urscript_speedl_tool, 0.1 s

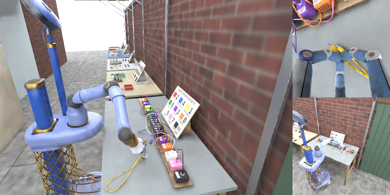R -27 712 857, 35 82 46, -44 57 -69, 1, tips 0 -9 130, 7 2 134, -9 2 133. Base. Camera 1618, -1 38 92, 100 2 0

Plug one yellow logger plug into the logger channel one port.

speedl(in_tool([-0.057, -0.166, -0.052, -0.04, 0.28, -0.73]), a=5)
rq_move(255)
set_thumb([0.000, 0.000, 0.000])
set_index([0.000, 0.000, 0.000])
set_middle([0.000, 0.000, 0.000])
set_base([0.000, 0.000, 0.00])
